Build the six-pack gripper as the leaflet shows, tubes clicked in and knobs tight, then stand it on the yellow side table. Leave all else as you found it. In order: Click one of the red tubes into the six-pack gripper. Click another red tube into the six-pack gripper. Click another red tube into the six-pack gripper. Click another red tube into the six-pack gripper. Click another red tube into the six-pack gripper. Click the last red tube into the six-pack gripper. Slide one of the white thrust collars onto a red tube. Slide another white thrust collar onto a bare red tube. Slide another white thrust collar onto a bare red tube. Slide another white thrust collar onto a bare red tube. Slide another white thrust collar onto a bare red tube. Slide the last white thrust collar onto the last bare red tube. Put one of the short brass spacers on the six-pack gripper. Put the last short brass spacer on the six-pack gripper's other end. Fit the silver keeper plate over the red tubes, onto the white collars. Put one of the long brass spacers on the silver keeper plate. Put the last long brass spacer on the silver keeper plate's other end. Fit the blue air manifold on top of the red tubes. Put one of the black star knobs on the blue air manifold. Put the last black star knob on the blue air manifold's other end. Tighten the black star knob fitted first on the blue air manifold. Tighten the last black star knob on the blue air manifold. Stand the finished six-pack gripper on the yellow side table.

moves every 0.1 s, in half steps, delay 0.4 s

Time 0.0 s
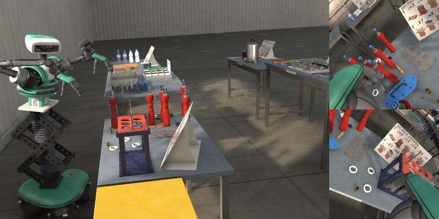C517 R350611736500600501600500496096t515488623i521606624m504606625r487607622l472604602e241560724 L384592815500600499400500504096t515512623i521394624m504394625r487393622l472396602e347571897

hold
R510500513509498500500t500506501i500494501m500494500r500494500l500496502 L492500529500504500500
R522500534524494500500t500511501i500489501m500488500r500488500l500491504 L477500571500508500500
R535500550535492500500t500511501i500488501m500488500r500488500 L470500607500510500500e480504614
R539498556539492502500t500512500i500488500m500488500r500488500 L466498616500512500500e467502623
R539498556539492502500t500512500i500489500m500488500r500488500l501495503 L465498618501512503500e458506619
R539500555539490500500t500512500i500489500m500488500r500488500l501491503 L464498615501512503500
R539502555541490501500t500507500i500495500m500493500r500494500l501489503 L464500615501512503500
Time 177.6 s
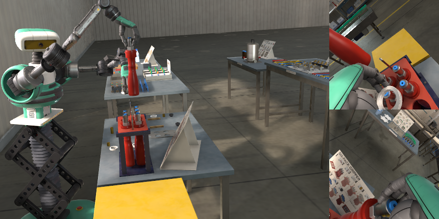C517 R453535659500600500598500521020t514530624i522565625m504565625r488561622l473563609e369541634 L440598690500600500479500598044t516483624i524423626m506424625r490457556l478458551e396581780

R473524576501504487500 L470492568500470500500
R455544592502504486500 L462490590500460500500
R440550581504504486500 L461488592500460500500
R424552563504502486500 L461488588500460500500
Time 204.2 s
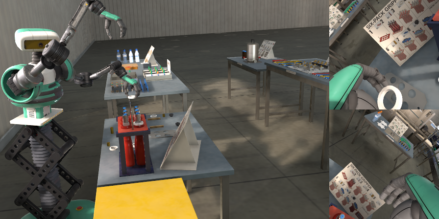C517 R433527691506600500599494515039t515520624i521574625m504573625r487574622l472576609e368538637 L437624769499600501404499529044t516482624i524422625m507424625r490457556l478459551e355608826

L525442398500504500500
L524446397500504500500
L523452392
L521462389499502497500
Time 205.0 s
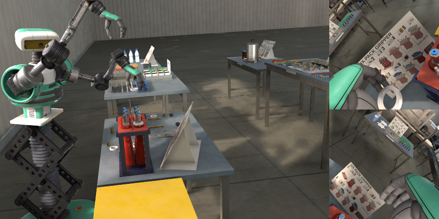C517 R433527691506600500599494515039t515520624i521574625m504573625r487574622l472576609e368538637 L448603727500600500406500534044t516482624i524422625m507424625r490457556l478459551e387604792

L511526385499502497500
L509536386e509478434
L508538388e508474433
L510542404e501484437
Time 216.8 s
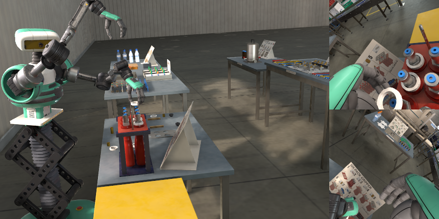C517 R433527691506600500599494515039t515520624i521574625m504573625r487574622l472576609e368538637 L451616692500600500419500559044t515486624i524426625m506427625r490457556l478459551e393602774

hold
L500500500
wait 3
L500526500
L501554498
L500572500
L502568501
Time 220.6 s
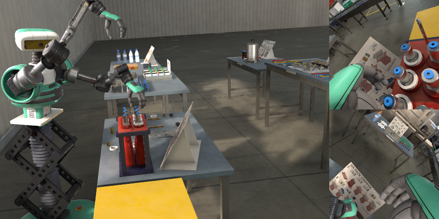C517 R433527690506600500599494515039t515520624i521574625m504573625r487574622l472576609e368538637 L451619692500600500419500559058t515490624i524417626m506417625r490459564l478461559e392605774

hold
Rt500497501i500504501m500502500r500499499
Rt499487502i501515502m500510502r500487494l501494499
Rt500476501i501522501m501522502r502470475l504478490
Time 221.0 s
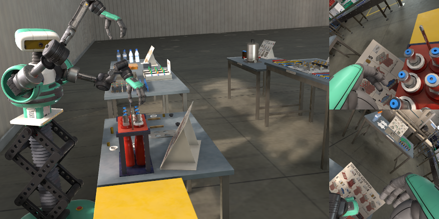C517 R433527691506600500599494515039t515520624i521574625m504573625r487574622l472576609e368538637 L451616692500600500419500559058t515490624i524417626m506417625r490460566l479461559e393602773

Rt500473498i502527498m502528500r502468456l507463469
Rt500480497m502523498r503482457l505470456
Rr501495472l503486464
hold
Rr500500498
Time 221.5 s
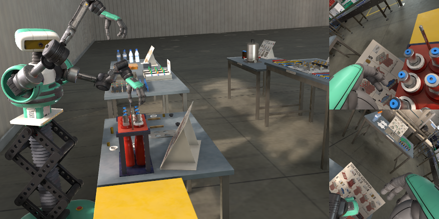C517 R433527690506600500599494515081t515499625i523596627m505593627r489544598l476552599e368538637 L451616692500600500419500559058t515490624i524417626m506417625r490460566l479461559e393602773

Rr500500498l501500498
Rr500500498l501500498
hold
Rr500500498l500500499
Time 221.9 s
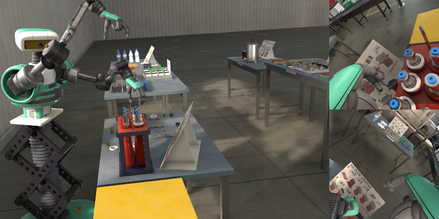C517 R433527690506600500599494515096t515488623i524605624m506606625r490540569l479538562e368538637 L451616692500600500419500559058t515490624i524417626m506417625r490460566l479461559e393602773

Rr500500498l500500499
hold
Rr500501499l500501499
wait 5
Rt500509501i500496501m500495500 L498458505500494500500e508474501
Rt500515501i500490501m500489500 L495420517500488500500
Rt500515501i500488501m500487500 L489404541500484500500
Rt500506500i500488500m500487500 L479428567500482500500
Rt500504500i500496499m500495500 L472456588500482500500
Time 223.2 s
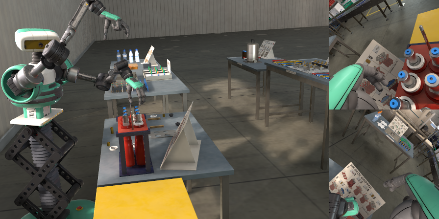C517 R433527690506600500599494515096t515488623i524605624m506606625r490540566l479539560e368538637 L451616692500600500419500559058t515490624i524417626m506417625r490460566l479461559e393601773

R498506505i500496500m500496500 L469480600502484501500
R492540518500498500500 L468494606502486501500
R486580531 L467498605501488503500
R482604540499496502500 L467498605501488503500
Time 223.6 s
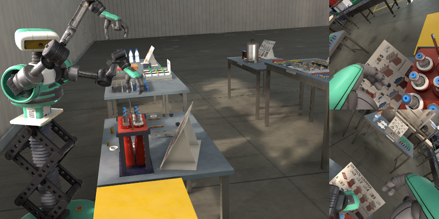C517 R433527690506600500599494515073t515503624i523591626m506591625r490540566l479539560e368538637 L448599701501600500413501549058t515490624i524417626m506417625r490460566l479461559e394596780

R481608542e515554472 L467496605501486503500
R480608541499496502500 L467494605500486500500
R479608539499496502500 L467494605501486503500
R479606537501494503500 L467494605501488503500e440492583
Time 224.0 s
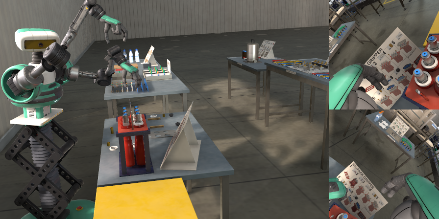C517 R431537695506600500598494516069t515505624i523589626m506589625r490540566l479539560e371546632 L442598722500600500409500541058t515490624i524417626m506417625r490460566l479461559e388599796

R480608535 L467494605501488503500
R482610531499496502500 L467492605500486500500
R480612531499494502500 L467494605502486501500
R481610529499494502500e505550489 L468494608501486503500
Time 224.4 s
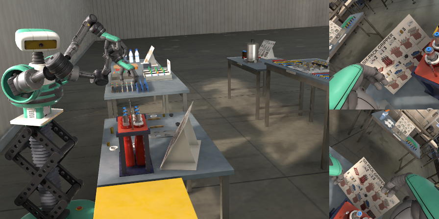C517 R428556702506600500598495519069t515505624i523589626m506589625r490540566l479539560e373553629 L436596740501600500406501533058t515490624i524417626m506417625r490460566l479461559e381600808

R480612526501494503500e502546490 L469494600501486503500
R480612526499494502500 L480494565
R481612524500494500500
R481612522500494500500
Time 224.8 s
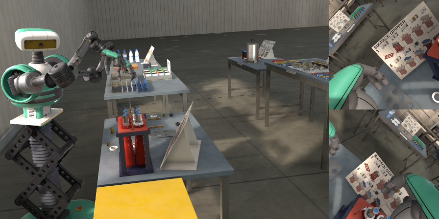C517 R424578708505600500597496522069t515505624i523589626m506589625r490540566l479539560e375564627 L430595761501600500403501524058t515490624i524417626m506417625r490460566l479461559e366597824

R484612521501494503500
R482612525501492503500e500548504 L500500500
R480612526499492502500
R478612525500494500500
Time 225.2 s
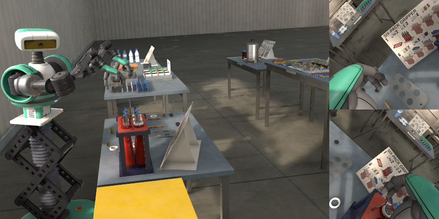C517 R419603714504600500596496527069t515505624i523589626m506589625r490540566l479539560e376577625 L425594775500600500402500518058t515490624i524417626m506417625r490460566l479461559e354591833

R480610526500494500500
R481612524502494501500e497550516
R481612524499494502500e496548518 L501500498
R481614522499494502500e495550517
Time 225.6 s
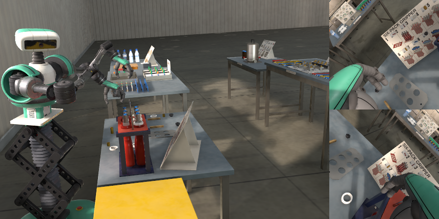C517 R415626719502600500595498531069t515505624i523589626m506589625r490540566l479539560e376587627 L425594775500600500402500518058t515490624i524417626m506417625r490460566l479461559e354591833

R482612521500494500500e492552518
R486614511502494501500e487552514
R490612507501492503500e484548511
R495602502e484542511
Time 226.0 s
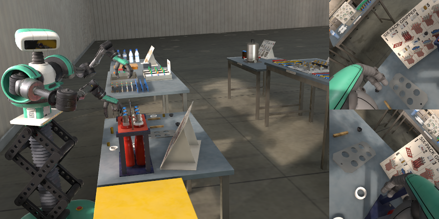C517 R411649724501600500594499535069t515505624i523589626m506589625r490540566l479539560e375597630 L425594775500600500402500518058t515490624i524417626m506417625r490460566l479461559e354591833

R498582499500496500500
R500548500
hold
hold
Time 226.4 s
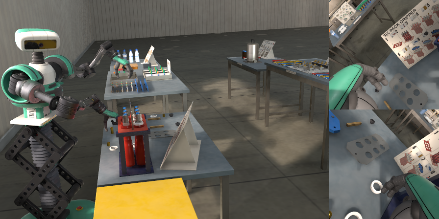C517 R408668727500600500592500539069t515505624i523589626m506589625r490540566l479539560e373605633 L425594775500600500402500518058t515490624i524417626m506417625r490460566l479461559e354591833

hold
R501498498
hold
hold
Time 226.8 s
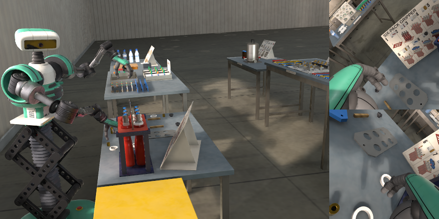C517 R408680727500600500591500541069t515505624i523589626m506589625r490540566l479539560e371609634 L425594775500600500402500518058t515490624i524417626m506417625r490460566l479461559e354591833

R503498499
hold
hold
hold
R491532500
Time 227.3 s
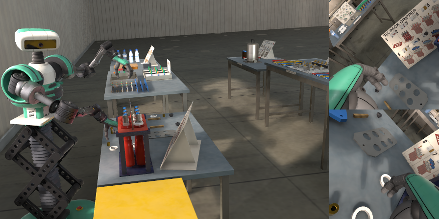C517 R408680727500600500591500541069t515505624i523589626m506589625r490540566l479539560e371609634 L425594775500600500402500518058t515490624i524417626m506417625r490460566l479461559e354591833

R485564500
R485578500e485536513
R492566499e490526513
R496550498
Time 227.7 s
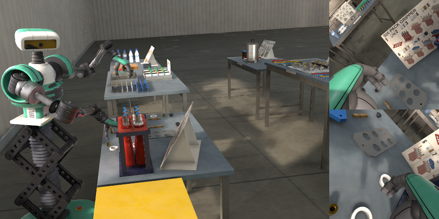C517 R408681727500600500591500541069t515505624i523589626m506589625r490540566l479539560e371610634 L425594775500600500402500518058t515490624i524417626m506417625r490460566l479461559e354591833

R498536499
R500516500
hold
hold
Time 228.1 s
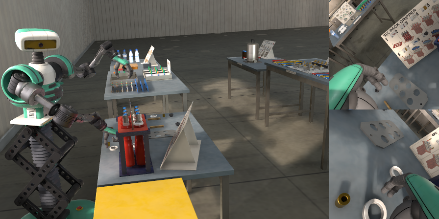C517 R406695727500600500591500541069t515505624i523589626m506589625r490540566l479539560e369616637 L425594775500600500402500518058t515490624i524417626m506417625r490460566l479461559e354591833

hold
R499504497t500505500i501496499m500495500
R499500497
Ri500495500
Rt500505500i500494500m500495500
Rt500505500i500494500m500495500
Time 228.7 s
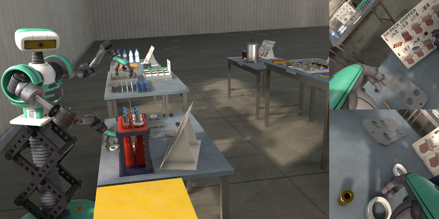C517 R406696727500600500591500541068t515506624i523588626m506589625r490540566l479539560e368617637 L425594775500600500402500518058t515490624i524417626m506417625r490460566l479461559e354591833

Ri500495500
Rt500505500i500495500m500496500
Ri500495500m500496500
Rt500504500m501496500
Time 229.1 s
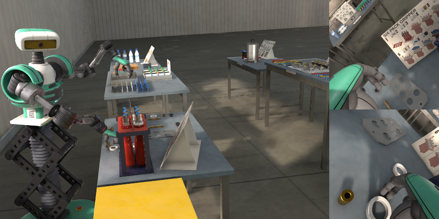C517 R406696727500600500591500541057t515510624i524582625m506583625r490540566l479539560e368617637 L425594775500600500402500518058t515490624i524417626m506417625r490460566l479461559e354591833

Rt501500500i500501500m501496500
Ri500501500m500496500
R500498500m500496500
R500492500t500505500i500498500m500499500r500500499
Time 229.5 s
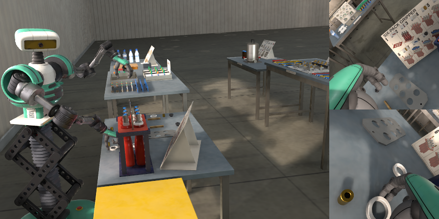C517 R406696727500600500591500541049t515514624i524577625m506577625r490540566l479539560e368617637 L425594775500600500402500518058t515490624i524417626m506417625r490460566l479461559e354591833

R498482499t500513499i499495500m500497499r500500497l500500498
R487464490t500519497i499492499m500494498
R474450475500498500500i499492499m500492498r500500497l501500497
R456450452500494500500t501517497i499490498m500490497r500500497e491468437
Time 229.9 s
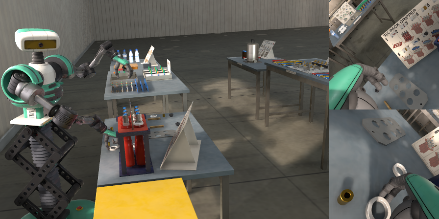C517 R406696727500600500591500541048t515513624i524577625m506574625r490540566l479539560e368617637 L425594775500600500402500518058t515490624i524417626m506417625r490460566l479461559e354591833

R445454432500492500500i499489498r500500497l501501497e481464419
R455444423499490502500r500500497e475452413
R476426426499490502500t501517497i499490499m499491498r500500497l500500498e474442416
R496410430499490502500l500500498e475430423
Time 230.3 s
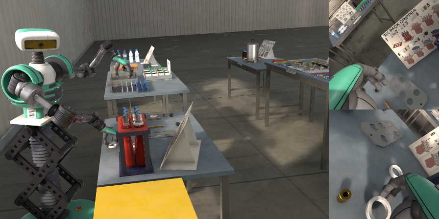C517 R403688723500600500591500542044t515517624i524576625m507575625r490540563l479539557e367613629 L425594775500600500402500518058t515490624i524417626m506417625r490460566l479461559e354591833

R503406434499490502500t501518497r500501497l500500498e471428428
R505404434499490502500e463426431
R505404434500490500500l500501498e454426436
R505406434499492502500
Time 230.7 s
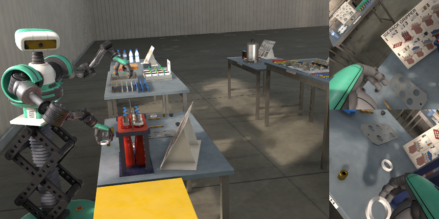C517 R395676709500600500588499547044t515516624i524575625m506574625r490540560l479540554e362602612 L425594775500600500402500518058t515490624i524417626m506417625r490460566l479461559e354591833

R505406434499492502500r499501499
R507404435499490502500
R507404435499490502500
R508404433501490503500r500501499l500501499
